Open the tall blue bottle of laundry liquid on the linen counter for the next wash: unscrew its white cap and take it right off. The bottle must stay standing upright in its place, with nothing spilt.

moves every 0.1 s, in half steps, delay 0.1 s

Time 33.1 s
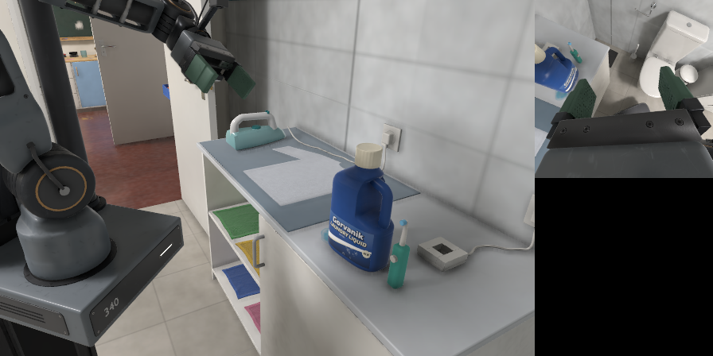C526 R487535408560552439445472421094e400491377

hold
R500494500
R500480500e500482500
R500466500e500464500
R500458500e500456500
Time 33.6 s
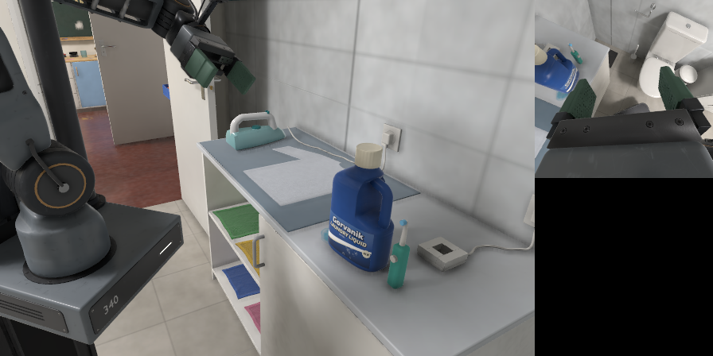C526 R487531408560552439445472421094e399487377

R500460500e500458500
R500466500e500462500
Re500476500
R500496500
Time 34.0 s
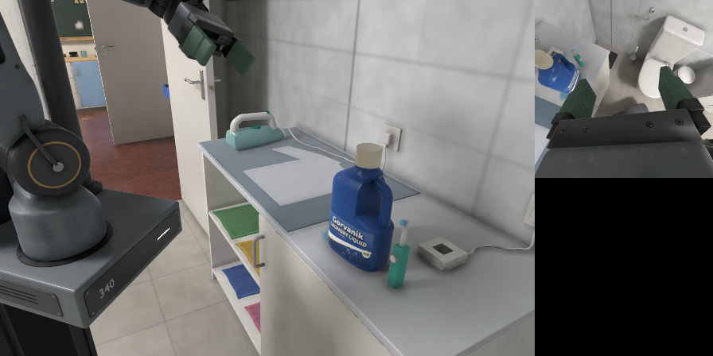C526 R487524408560552439445472421094e400480377

hold
hold
hold
R510504501510506494500
R523508508522516485500
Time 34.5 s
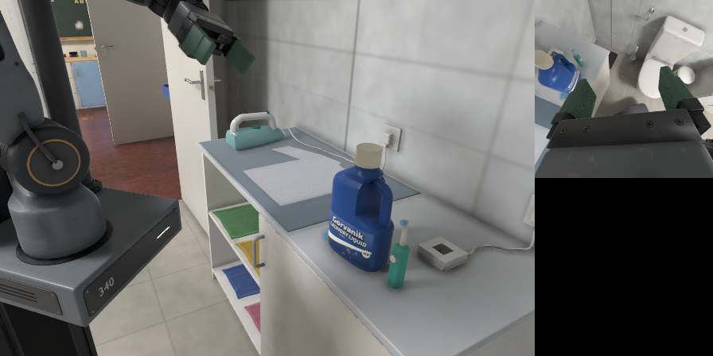C526 R487524408560552440445473421094e400480378

R541516515538528474500
R558524520555542464500
R567528524567552457500
R570528524571558455500
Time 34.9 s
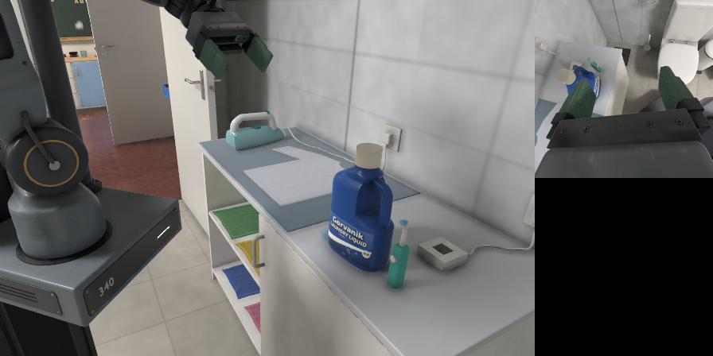C526 R497528412557559443424512436094e408479386

R568528525573562455500
R565530525572566456500
R562530524571570459500
R560528523570570462500
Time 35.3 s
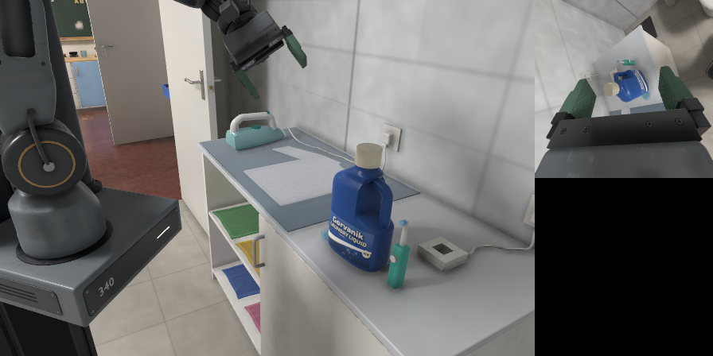C526 R512535417552570451419559498094e419479395

R554526522568572465500
R551526521567576468500
R551528521564580470500
R550528519563582473500
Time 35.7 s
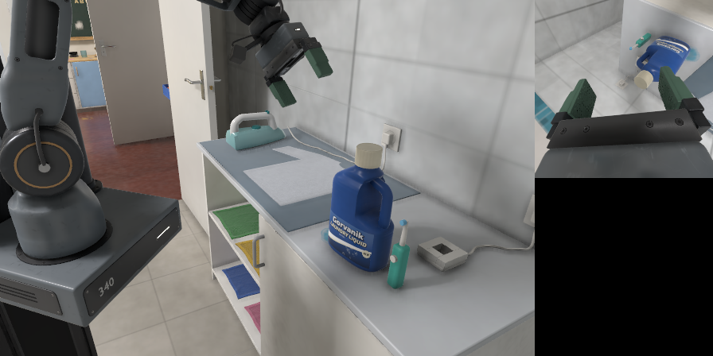C526 R524541422546580462455558568094e430482400

R548526519560582477500
R545526518560586477500
R542526517558588480500
R542526517555590484500
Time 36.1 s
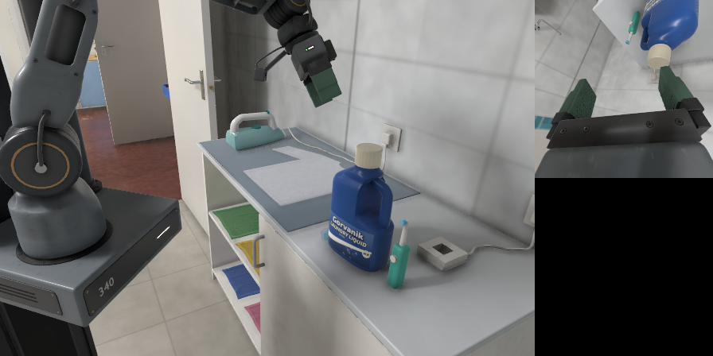C526 R534547426539588472519522596094e441487403

R541528515553592488500
R539528515551592489500
R537526516549594493500
R534526515546596496500
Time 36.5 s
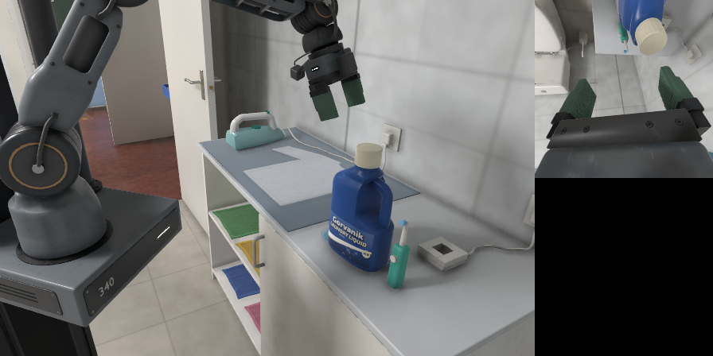C526 R543553430531594484578485561094e451493405

R534528515544598500500
R534528515542598501500
R531526514539598503500
R529526514536598507500
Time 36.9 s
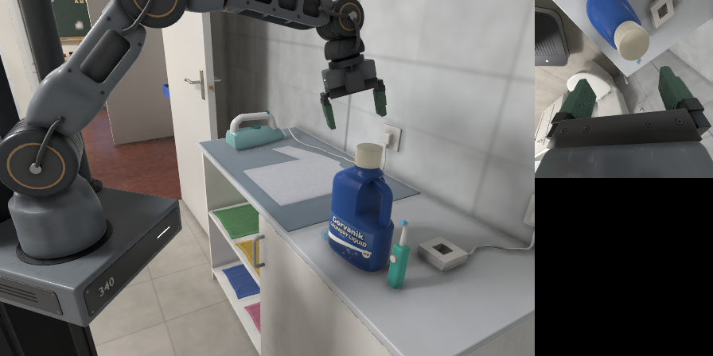C526 R550559433522597495596477486094e461501407

R524524509530586508500
R518520508523568508500
R513514506516550504500
R506508503509530504500
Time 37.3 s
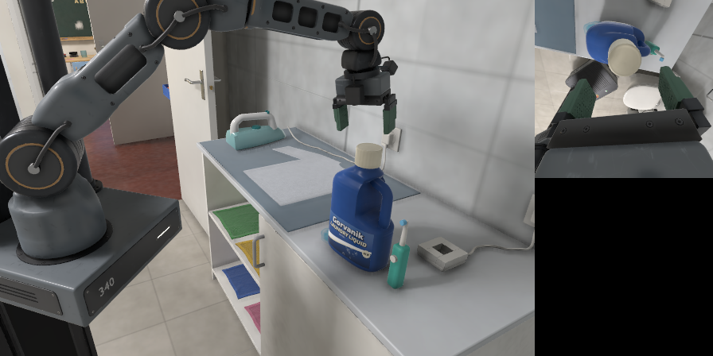C526 R555564435516599504571491430094e467507407

R503502501504514502500
hold
hold
hold
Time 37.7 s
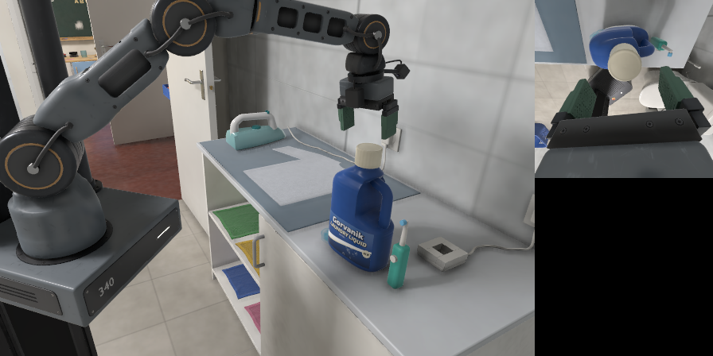C526 R556565436515599505564494423094e468508407

R503522501499500505480
R507546500495500512500
R512564500494500517500
R510568501495500519479
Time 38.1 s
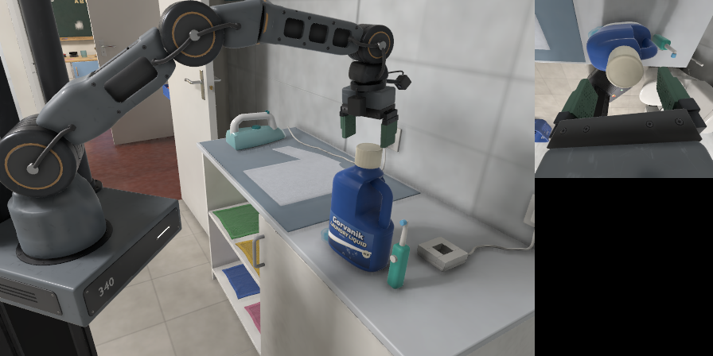C526 R557573436507600502564497424080e473516409

R505556501496500514500
R505536501497500506500
R503514501
R500504500
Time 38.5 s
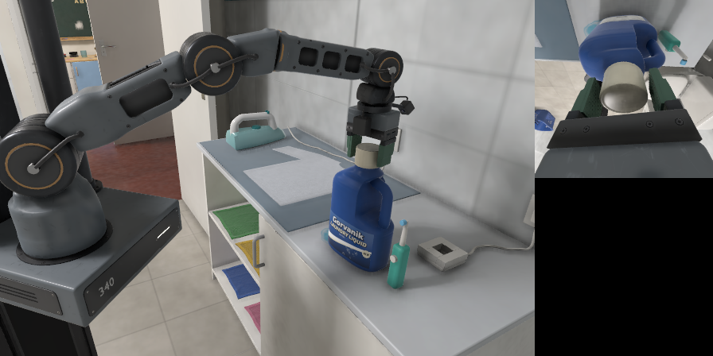C526 R558582436500600499565500424068e478525410

hold
R500498500502500499460
R500500500500500500460
R500500500500500500460
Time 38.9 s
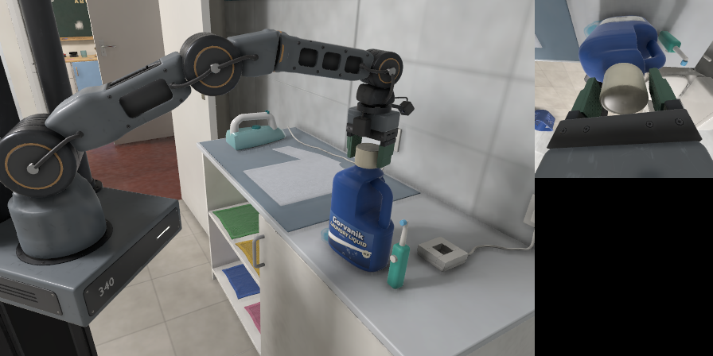C526 R558582436500600500565500424067e477524410

R500500500500500500460
R500500500500500500460
R500500500500500500490
R500500500500500500490
R500500500500500500490
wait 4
R500512500
R500526500
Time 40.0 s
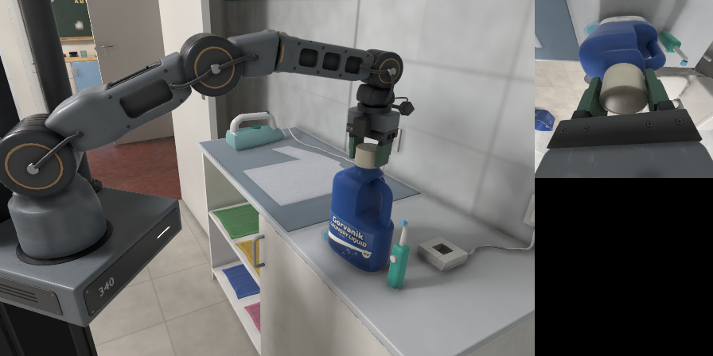C526 R558582436500600500565500424057e478525410

R500534500
R500540500500498500500
R500542500501492502500
R500542500499484503500
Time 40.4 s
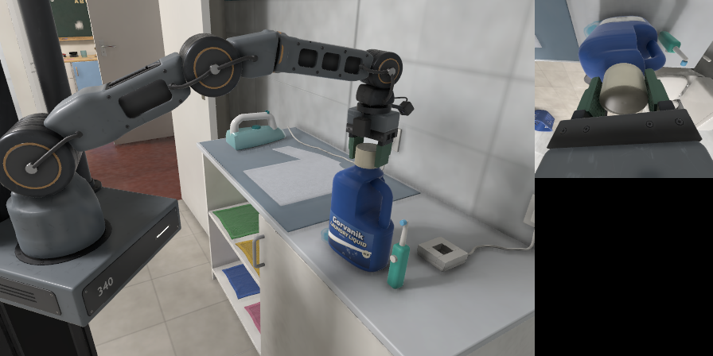C526 R558582436501600500565500424057e478525410

R502542499499472503500
R502542499499460503500
R502542499498450501500
R502542499498440501500
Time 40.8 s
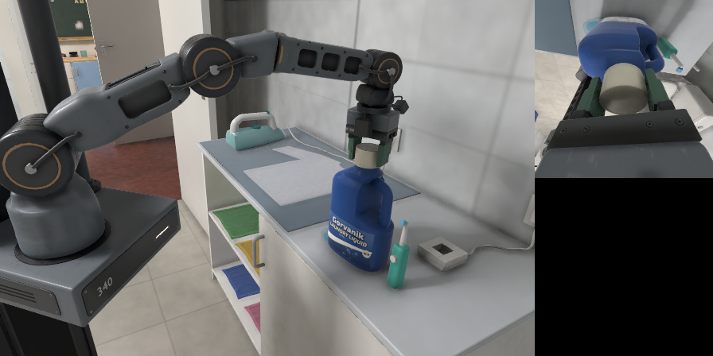C526 R558582436501600501579500439057e478525410

R502542499498432501500
R502542499498432501500
R502542499497456502500
R502542499498484501500
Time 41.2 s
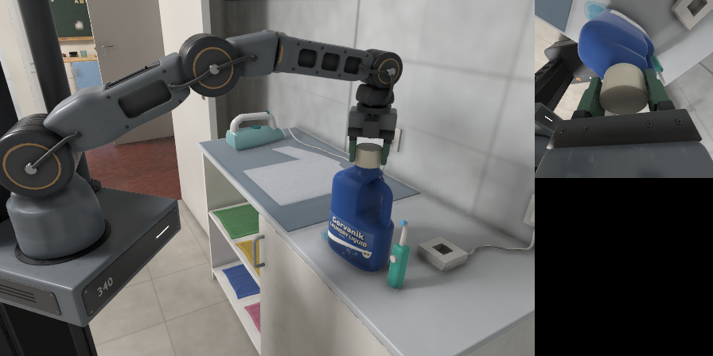C526 R558582436501600501598500480057e478525410

hold
hold
R502536499497470502500
R502532499497440502500
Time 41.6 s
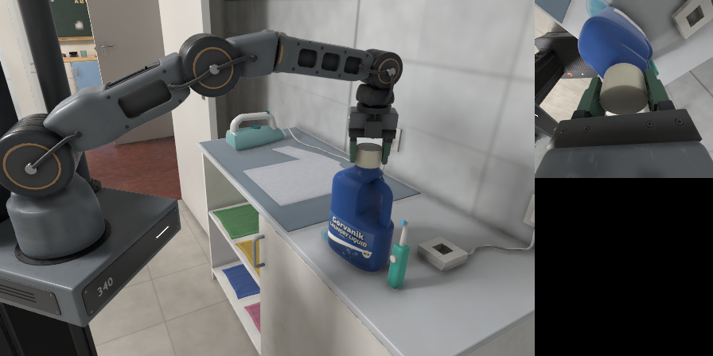C526 R558582436501600501599500486057e478525410

R502530499497418502500
R502528499496402500500
R502528499496392500500
R502526499496392500500
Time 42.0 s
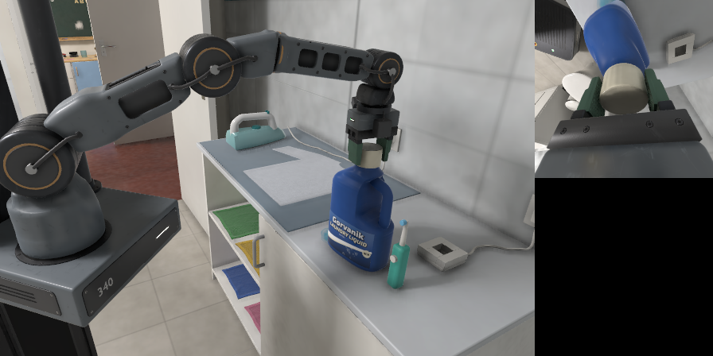C526 R558582436500600501588499548057e478525410

R502526499497394499500
R503524498496392498500
R503524498496392498500
R503524498496392498500
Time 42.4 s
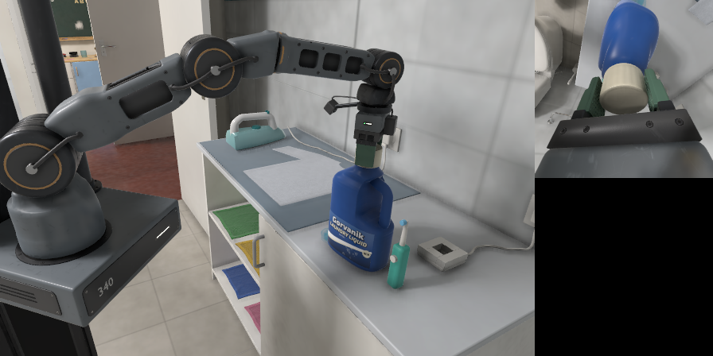C526 R558582436499600501527499596057e478525410

R502522499496390498500
R502522499497390499500
R502520499497392499500
R502520499499392498500
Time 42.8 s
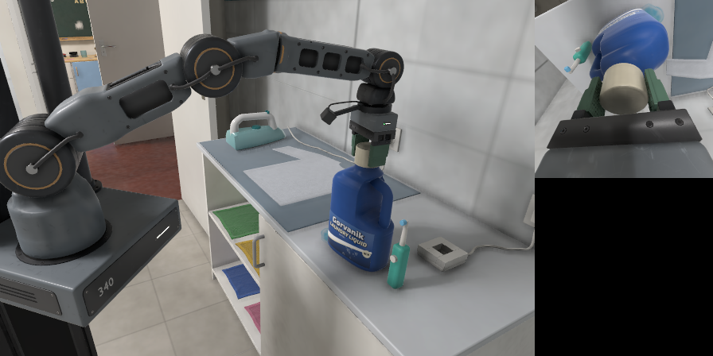C526 R558582436499600501448499586057e478525410

R502518499498394497500
R502518499498392497500
R503516501499392498500
R504516500498392497500
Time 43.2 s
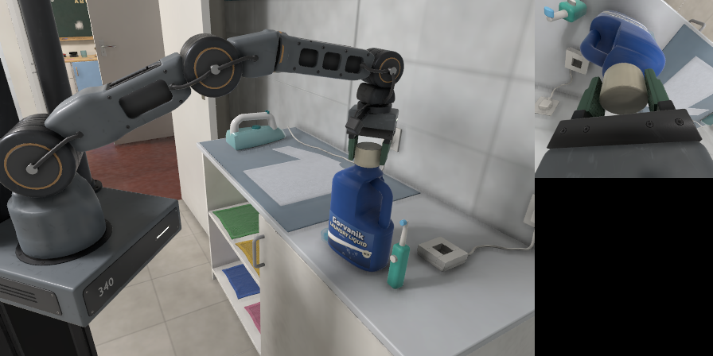C526 R558581436499600501403499523057e478525410

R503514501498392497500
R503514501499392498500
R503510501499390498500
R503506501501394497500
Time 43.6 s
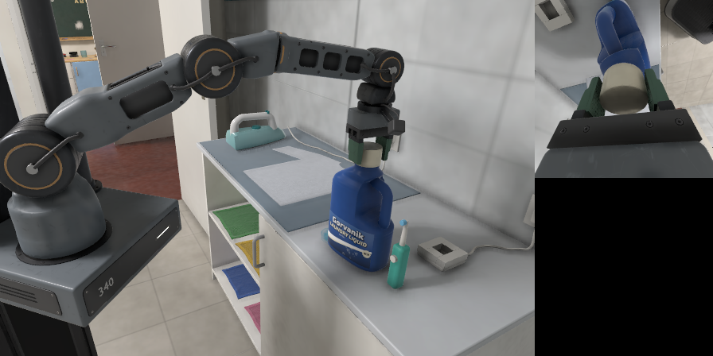C526 R558581436499600500416499446057e478526410

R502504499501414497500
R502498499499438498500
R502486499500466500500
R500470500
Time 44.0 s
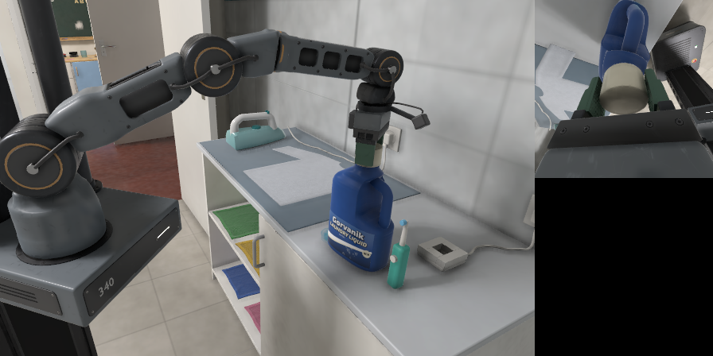C526 R558581436500600500458500409057e478525410

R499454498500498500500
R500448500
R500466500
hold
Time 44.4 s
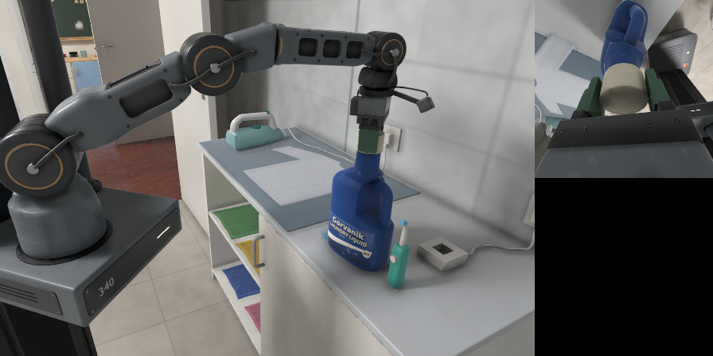C526 R558571436500600500459500409058e478525410

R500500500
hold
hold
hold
